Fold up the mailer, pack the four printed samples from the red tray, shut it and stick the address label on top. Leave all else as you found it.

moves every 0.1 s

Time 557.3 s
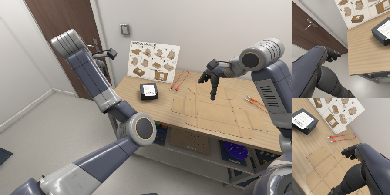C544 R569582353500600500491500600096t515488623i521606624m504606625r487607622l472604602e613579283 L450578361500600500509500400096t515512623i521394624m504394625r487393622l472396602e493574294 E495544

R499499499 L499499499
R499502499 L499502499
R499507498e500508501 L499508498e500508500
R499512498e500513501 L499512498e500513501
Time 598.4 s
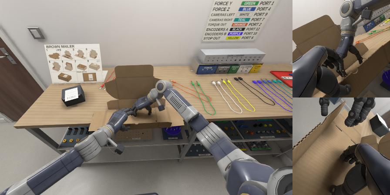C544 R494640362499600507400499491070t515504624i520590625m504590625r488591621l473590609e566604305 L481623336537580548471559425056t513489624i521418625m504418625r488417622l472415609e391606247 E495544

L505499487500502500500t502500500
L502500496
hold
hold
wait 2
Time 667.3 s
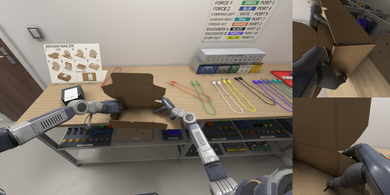C544 R514636375428562531488445583076t525512628i521604625m504602627r488599623l472599605e572628263 L452633365496578563400498497013t513463623i521436624m504432623r488434621l472431609e384572274 E495544

R503502498t485460487l500505497 L504468490479500500500t501524501i500479502m500482502r500484501l501487500
R509499500t484461486 L508470490478500500500t502529501i500474502m500479503r500478501l500481499e510469520
R519495503t482465485 L515476491480500500500t502521500m500482500r500485500l501486499e514475522
R534493504t481473486 L526484492484500500500i500493500m500492500r500491499e518481523
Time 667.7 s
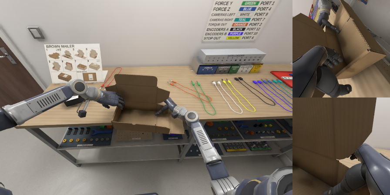C544 R518634376428562531488446583096t522482621i521604625m504606625r488606621l472604602e574628264 L456621360497593536400498498067t515492625i521409626m504410626r487412622l472411609e388559282 E495544

R545491503501499498500t482484489 L536493492488500500500i500501499m500500499e521488525
R545491500498498497500t487494494e508495502 L538503494491500500500r500499500l500498500e522496524
R537491496494497495500t489500498e522492507 L534512496491500500500
R525494492488496491500t491503501 L521524501490500500500
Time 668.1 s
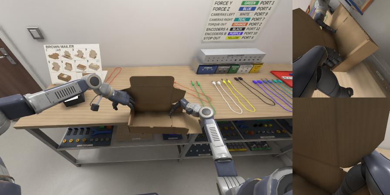C544 R534630376429566526485450585096t511472615i521604625m504606625r488607621l472604602e579625265 L471622357498598520400498499071t515497624i520411625m504410625r487409622l473408608e396557292 E495544

R519497490484495489500t493505502 L507537506489500500500
R515499489482495488500t501509505 L500543508492500501500e520526514
R513500487481495487500t509512507 L500534506496500501500e516518510
R513499486480495488500t509510506 L499519502e508511504
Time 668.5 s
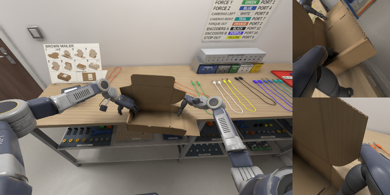C544 R542630370441581501472478594096t508481620i521604625m504606625r488607621l472604602e591617271 L473637359497600507400497499071t515497624i521410625m504410625r487409622l473409609e405566298 E495544

R512499486482495489500t507507504 L499506499l499498499e502505500
R506499491489497493500 Le501502500
R501500497 Ll499497499
hold
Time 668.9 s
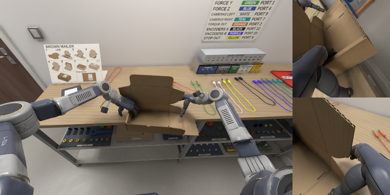C544 R546630366450585484467499594096t515488623i521604625m504606625r488607621l472604602e596610277 L473639359497600508400497499071t515497624i521410625m504410625r487409622l473410609e405567298 E495544

Ll499496498
Ll500499500
hold
L499499498
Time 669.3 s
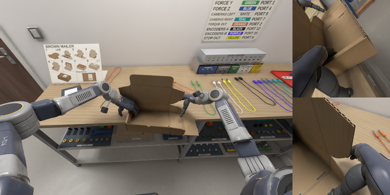C544 R546631366450585484467498594096t515488623i521604625m504606625r488607621l472604602e596610277 L473639359497600508400497499071t515497624i521410625m504410625r487409622l472407608e405567298 E495544

R499499498
L499499499
L499499499
hold
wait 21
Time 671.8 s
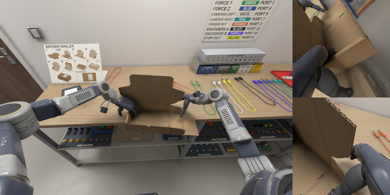C544 R546630366450585484467498594096t515488623i521604625m504606625r488607621l472604602e596610276 L473639359497600508400497499071t515497624i521410625m504410625r487409622l472407608e405567298 E495544

L501499498501501499500t500498500i500503500m500502500r500501500l500504501
L501498496502502499500t500494500i500506500m500505500r500505500l500508501
L501498495503502499500i500506500m500505500l500508501
L502499496504502499500t500495500i500506500m500505500r500505500l500506500
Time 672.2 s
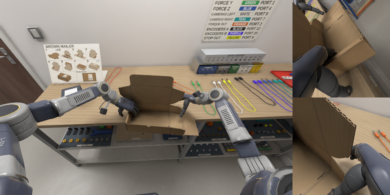C544 R546630366450585484467498594096t515488623i521604625m504606625r488607621l472604602e596610276 L473638358498599511400498502061t515492624i521416625m504415625r488414622l473416609e403568297 E495544

L502499496503502499500t500495500i500505500m500505500r500505500l500505500
L502499496503502499500t500495500i500505500m500505500r500505500l500505500
L502499496503502499500t500496500i500505500m500505500r500505500l500506500
L502498496503502500500t500496500i500505500m500505500r500505500l500505500
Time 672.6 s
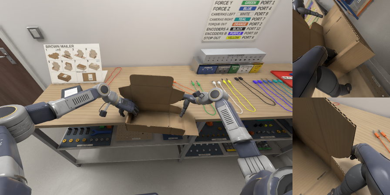C544 R546630366450585484467498594096t515488623i521604625m504606625r488607621l472604602e596610276 L474638357500599516400499505050t515486624i521422625m504421625r488419622l473422609e402568295 E495544

L501498496503502500500t500496500i500505500m500505500r500505500l500505500
R502499499 L501499496503502499500t500496500i500504500m500505500r500505500l500505500
R512497498 L502499496503502499500t500496500i500504500m500505500r500505500l500505500
R523495497 L502499496503501499500t500496500i500504500m500505500r500505500l500505500e498498499
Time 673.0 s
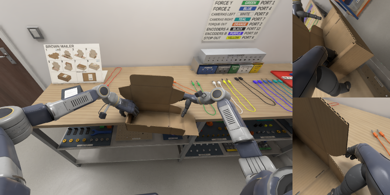C544 R550630365451585484467498594096t515488623i521604625m504606625r488607621l472604602e597610276 L475638356501598520400500508039t515482624i521428625m504427625r488426622l473429609e400569294 E495544

R528495496 L502499496503502499500t500496500i500504500m500505500r500505500l500505500
R528495496 L501498496503502499500t500496500i500504500m500505500r500505500l500505500
R527495496 L501499497502501500500t500496500i500504500m500505500r500505500l500505500
R525495497e509491499 L500499498501500500500t500496500i500504500m500505500r500505500l500505500
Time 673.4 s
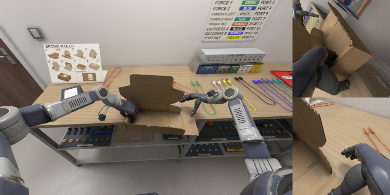C544 R562628364450585484467498594096t515488623i521604625m504606625r488607621l472604602e599608274 L476637355502597524400500509029t515477624i521433625m504433625r488432622l473435609e399568293 E495544

R516496498e507493500 Lt500496500i500504500m500505500r500505500l500505500
Lt500495500i500504500m500505500r500505500l500505500
Lt500495500i500504500m500505500r500505500l500505500
Lt499495500i500504500m500505500r500505500l500505500
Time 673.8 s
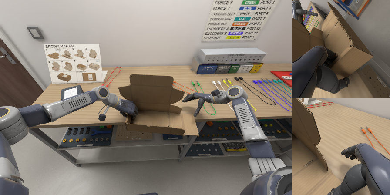C544 R565627364450585484467498594096t515488623i521604625m504606625r488607621l472604602e601607274 L476637355503597524400500509019t516472624i521437625m504439625r488438622l473440609e399568293 E495544

Lt499495500i500504500m500505500r500505500l500505500
Lt500495500i500504500m500505500r500505500l500505500
L498500499t500495500i500504500m500505500r500505500
L491500500500498500500t500495500i500504500m500505500r500505500
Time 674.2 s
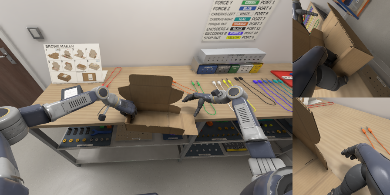C544 R565627364450585484467498594096t515488623i521604625m504606625r488607621l472604602e601607274 L475637355502597524400500509008t515467625i521442625m504445626r488444622l472446609e399568293 E495544

L484500500500496500500t500500499i500505500m500500499r500505500l501500500
L482500500500496500500t500500499i500505500m500499499
L482500500500496500500r500500499l500499500
L482500501500495500500t501489498i500502499m500504500r500502499l499500500
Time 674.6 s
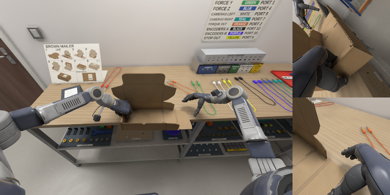C544 R565627364450585484467498594096t515488623i521604625m504606625r488607621l472604602e601607274 L468637356501597524400500503008t515468624i521446626m504444625r487447622l473445609e395568290 E495544

R497500499 L482500500500495500500t502481495i500505497m500506499e492498492
R489502503499499500500 L483500500500496500500t502477493i499508496m500507498l500501500e493497493
R481503508499498500500 L482500501500496500500i499510496r501504498e494499494
R478503510499498500500 L482500501500496500500i499511496m501507497r501504498l500501500e493500492
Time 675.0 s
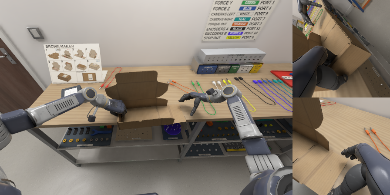C544 R559628367451585482465499594096t515488623i521604625m504606625r488607621l472604602e600606277 L460637357499597524400500496004t515464624i521444625m503446626r487447622l473446609e391567286 E495544

R478503509499498500500 L483500500500496500500i500512495m501508496e494500493
R477502505 L490500499l500501500
R479501502500499500500 L497500499
R488500500
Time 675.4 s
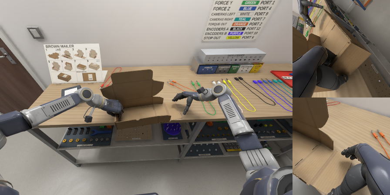C544 R550629369451585480463500593096t515488623i521604625m504606625r488607621l472604602e598606281 L457637357499597524400500493004t516464624i522445625m503446625r487448621l473447609e390567284 E495544

hold
R500499499
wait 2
L500500499500502500500
L501499499500504500500
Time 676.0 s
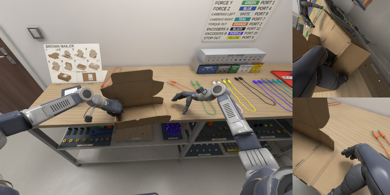C544 R550629369451585480463500593096t515488623i521604625m504606625r488607621l472604602e597606281 L457637357499597524400500495004t516464624i522445625m503446625r488448621l473447609e390567284 E495544

L501500499500505500500t500480492r500502499l500501500
L501500499501505500500
L501499499501505500500
L501500499500505500500
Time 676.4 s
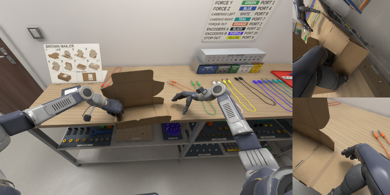C544 R550629369451585480463500593096t515488623i521604625m504606625r488607621l472604602e597606281 L457637357500597524400500501003t516464624i522444625m504447625r487449621l473448609e391569285 E495544

Lt498481493i498513495r501500500l500501500
hold
hold
hold
hold
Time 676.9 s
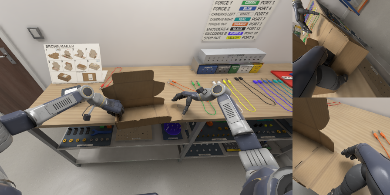C544 R550629369451585480463500593096t515488623i521604625m504606625r488607621l472604602e597606281 L457637357501597524400500504003t516464624i520444626m503447625r488448621l473449609e391569285 E495544

R493498504500503491500
R485497509500505482500
R481497511500506478500
R482497511501506478500
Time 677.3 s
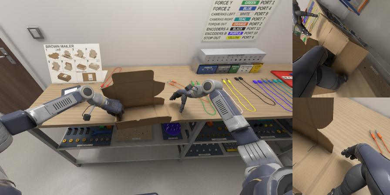C544 R546629373469594482470508595096t515488623i521604625m504606625r488607621l472604602e597601287 L457637357501597524400500504003t516464624i520444626m503447625r488448621l473449609e391569285 E495544

R483497511501506478500e493476529
R484498510501506479500e489475531
R486502509501505482500
R489507506500504486500 Lt497481493m501508496r500501499l500501500
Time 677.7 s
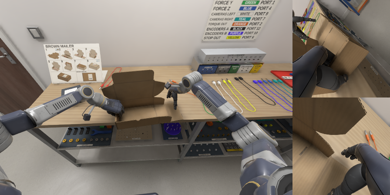C544 R540629378498599485482515597096t515488623i521604625m504606625r488607621l472604602e593592299 L457637357501597524400500504003t516464624i520444626m503447625r488448621l473449609e391569285 E495544

R493513503500502492500
R497517500501501497500
R500518497
R501515494500501500500
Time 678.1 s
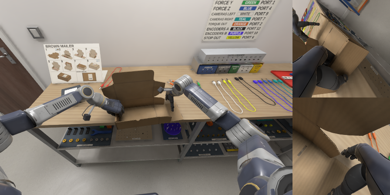C544 R538635378505599485485515598096t515488623i521604625m504606625r488607621l472604602e590593300 L457637356501597524400500504004t515464624i520444626m504447625r488449621l473450609e391569285 E495544

R502509490500502500500
R502504488500502500500
R502502486500503500500
R502502484499503499500e505503494 Lr499500500
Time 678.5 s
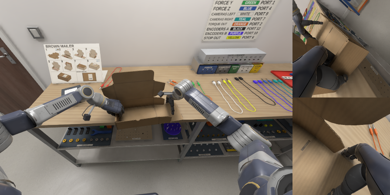C544 R539638374505599486489515598096t515488623i521604625m504608625r488607621l472604602e592597297 L457637357501597524400500504004t515464624i520444626m504447625r488449621l473450609e391569285 E495544

R503501484499503500500e506502494 L500499499500501500500
R503501484499504500500
R503501484499504500500m499497501
R502501484499503500500
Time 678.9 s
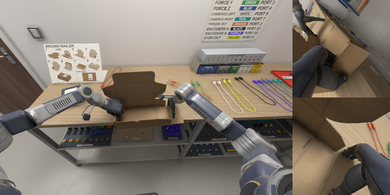C544 R540638368504599486494514599096t515488623i521605624m504608625r488607621l472604602e594598293 L457637357501597524400500505004t515465624i520445625m504447625r487448621l472450609e391569285 E495544

R502501490i500502499m499497501
R501501495498501500500m500497500
hold
Ri501503499
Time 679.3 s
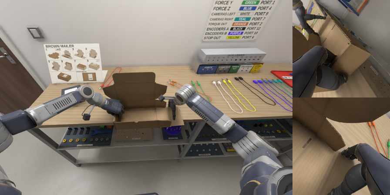C544 R541638366504599485496515599096t515488623i521604625m504606625r488607621l472604602e595599292 L457637357501597524400500505004t515465624i520445625m504447625r487448621l472450610e391569285 E495544

Rm500498501 Lt498483494i500510496m501507496r501502500
L500499499500498500500t499492497i500505498m500503498r500501500
L500499498500497500500t500501500i500499500m500499500r500499500l500499500
Ri500501500 L500498498500496500500t500501500i500498500m500498500r500498500l500498500
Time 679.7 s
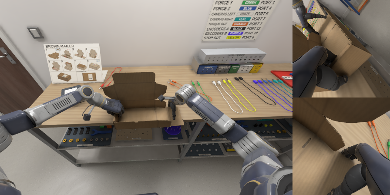C544 R541638366504599485496515599096t515488623i522606624m504606625r488607621l472604602e595599292 L457637356501597524400500503006t515466625i521445625m504446625r487447621l472449610e391569285 E495544

Ri499500500 L500498498500496500500t500502500i500497500m500497500r500496500
L499498498500496500500t500503500i500496500m500496500r500496500l500497500
Rm501498501 L499497497500496500500t500508500i500491500m500489500r500492499l500484500
R500494501i500499500 L499489497501497500500t500515500i500483500m500484500r500481500l501473499e497491498
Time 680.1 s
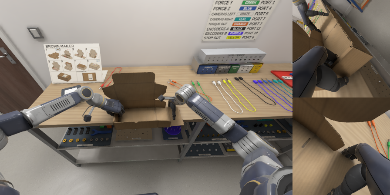C544 R541638366504599485496515599096t515488623i521606624m504606625r488607621l472604602e595599292 L457636356499597523400500497015t515471625i521440625m504440625r487442621l472443610e390567284 E495544

R500485504 L500479497t500521499i500479500m500482500r500476501l501471499e495485496
R501478507m500500499 L501471496501499500500t500523499i500475500m500481500r500473501l498475498e495482496
R503477507m499502499 L502467496t500515500i500483500m500483500l500486499e497481498
R506478507500499501500 L507468497m500487500e500482502
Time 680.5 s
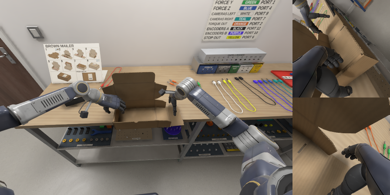C544 R541630368504599484496516599096t515488623i521605624m504605625r488607621l472604602e595594296 L457624355499597525400500495065t514495624i521412626m504417626r487412622l471409608e388559282 E495544

R508481506500499502500 L514472498l501499500e505484506
R510487504501497506500 L525482498499500500500e511487513
R511495500501495512500 L536493498497500500500e517492519
R511500497501493517500 L539503499495500499500e522498523
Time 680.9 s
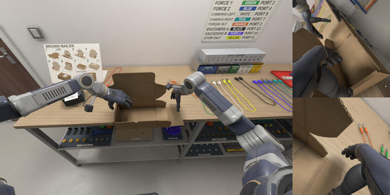C544 R545625370495599485490514598096t515488623i521606624m504606625r488607621l472604602e598594293 L468617354499597523400500495072t514497625i521410625m504410626r487410622l472408608e392554287 E495544

R511504496501492519500 L534512502494500499500
R511506495501492520500e503518476 L522523505492500500500
R510506495501492521500e500515478 L508533507491500500500
R509507495501491521500 L501537506492500499500
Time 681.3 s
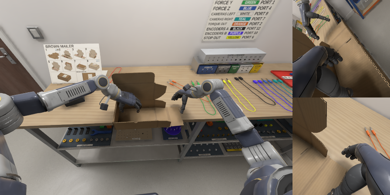C544 R548627369467593484474508596096t515488623i521606624m504606625r488607621l472604602e599603283 L477627356499599511400500495072t514497625i521410625m504410626r487410622l472408608e401559296 E495544

R509508496501491520500 L499535505496500499500
R506505497501494514500 L499523503499500500500
R503501497501498506500 L499509501
hold
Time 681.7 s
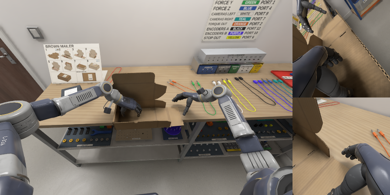C544 R550629367450585481464500593096t515488623i521606624m504606625r488607621l472604602e598607279 L477637358500600506400500495072t514497625i521410625m504410626r487410622l472408608e405567298 E495544

hold
hold
hold
hold
Rt500498500i500503500m500501500
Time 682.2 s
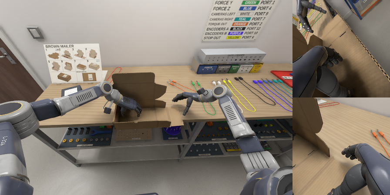C544 R550629367450585481465500594096t515488623i521606624m504606625r488607621l472604602e598607279 L477637358500600507400500495072t514497625i521410625m504410626r487410622l472408608e405567298 E495544

Rt500491496i500510495m500506497r500503499
Rt499484491i500513492m500514491r500510495l500505497
Rt502481487i500518488m500516489r500516490l499510493
Rt500485488i500516486m500517487r500517488l498517485
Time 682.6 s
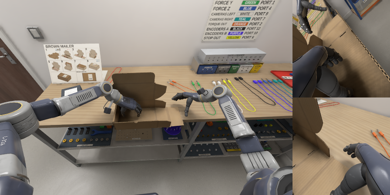C544 R550629367450585481465500594096t515473615i521619617m504619617r488616617l471609599e598607279 L477637358500600507400500495072t514497625i521410625m504410626r487410622l472408608e405567298 E495544

Rt500491492r500511491l499513488
Rt498496496m500507494r500507493
Rt497499498r500505495l499504495
R499499499t500499499l499504495
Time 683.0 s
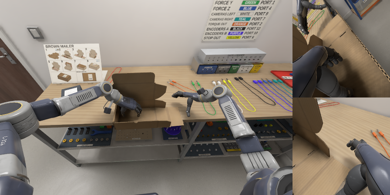C544 R550629367450585481465500594096t514464607i521629607m503630608r488629606l470622587e598607279 L477637358500600507400500495072t514497625i521410625m504410626r487410622l472408608e405567298 E495544

R493505502500498500500l499503496 L499504499
R484512506500496500500 L498511499
R478515508500495500500 L497513499498499500500
R476514507500495499500 L497511499496499500500
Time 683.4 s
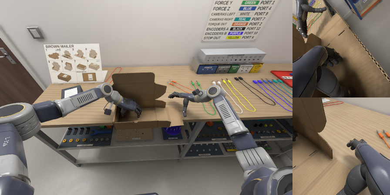C544 R545634370451585479460500592096t515463606i521630607m503631608r487630604l470623585e595607283 L477640358500600506400501494072t514497625i521410625m504410625r487410622l472408608e405569298 E495544

R476510502500495499500 L497511500494500500500
R475505498500496500500 L497511500492500500500t502499500e513505508
R480502491500498500500 L497512500491500500500m501500500
R487500484500499500500e502506490 L496511500491500500500
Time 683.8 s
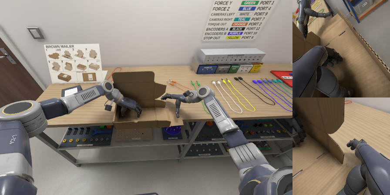C544 R535636369453585476454500589096t515463606i521630607m503631608r487630604l470623585e591608286 L477640359501600496400501494073t514498624i521410625m504410624r487410622l472408608e409569301 E495544

R494499478e505507484 L497511498493500500500
R497499476 Lm500500502
R496500475 L497511497t502498500
R495500475
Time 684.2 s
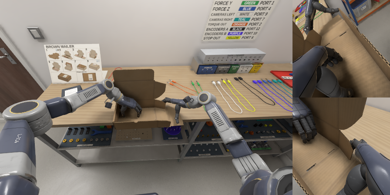C544 R533636361453585476454500589096t515463606i521630607m503631608r487630604l470624585e593613277 L477640359502600491400501493073t514498624i521410625m504410624r487410622l472408608e412570303 E495544

R492500476501501497500 Lt502497500m500499503
R489499477502502494500
R490499483502502495500i501498502 Lm499499503
Lt502496501
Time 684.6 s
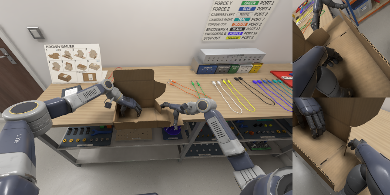C544 R530636350457588480457500590096t515463606i520631606m503631608r487630604l470624585e591617270 L477640359503600491400502494073t515498624i521410625m505410625r487410622l472408608e411570302 E495544

R499500499i502498502
Ri502497502
hold
hold
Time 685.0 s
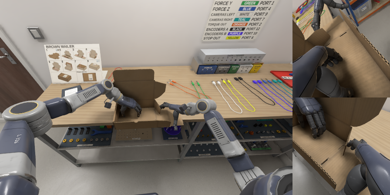C544 R530636350457588480457500590096t515463606i521630607m503631608r487630604l470624585e591618270 L477640359503600491400502494073t515497624i521410625m504410625r487410622l472408608e411570302 E495544

Lm499499502
R499500501 Lt503496501
hold
hold
hold
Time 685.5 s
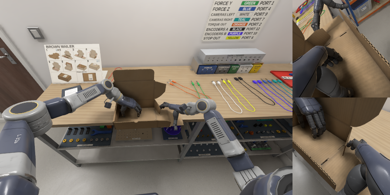C544 R529636350457588480457500590096t515463606i521629607m503631608r487630604l470624585e591617270 L477640359503600491400502494072t515497625i521410625m504410625r487410622l472408608e411570302 E495544

R495501497500507499500t500505504i500494505m501494505r500495505l502494506 Lt502498500m499500501
R491502495500515498500t500512509i500489509m501488510r500488510l502489511e492510486 Lt501495500i500503500m500501500
R489502495500518498500i500489510m500488510l502488511e490511486 Lt501490500i500505500m500503500
R489501498501517498500t500509507i500488509m500488509r500488509l500488510 Lt501488500i500506500
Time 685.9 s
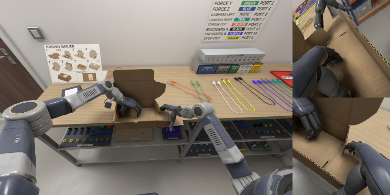C544 R527637349456589488475501597096t515473614i521621615m504621617r488621613l472612597e588621265 L477640359502600491400502494071t514497624i521412625m504409625r487410622l472408608e412570303 E495544

R491501501501514498500t500506504i500486509m500488508r500488508l500490507 Lt501491500i500502500
R493501503500511499500i500484508m500487506r500488507 Lt501493500i500499500m500502501
R497500506500506499500i501486506m500487504r500487504 Lt501495500i500497500
R500499507500503499500t501491495i501492503m500495502r500494501l500498501 Lt501496500
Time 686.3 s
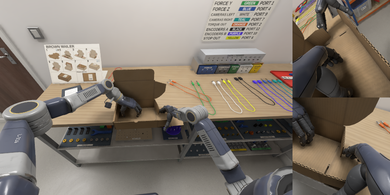C544 R524637350456590496491500600096t515479618i520607624m504607624r488608621l472602604e584623264 L477640360502600491400501493070t514497624i521414625m504409624r487410622l472408608e412570303 E495544

R501499508t501490493m500495500r500495500 Lt501497501i500498500
R501499508500501499500t500501500i500496501m500498500r500494500l500496502 Lm500501501
R501498508t500512506i500496501r500498500l499500500 Lt501497501i500499500
R500499508500501499500r500496500l500498501 Lt501498500i500499500
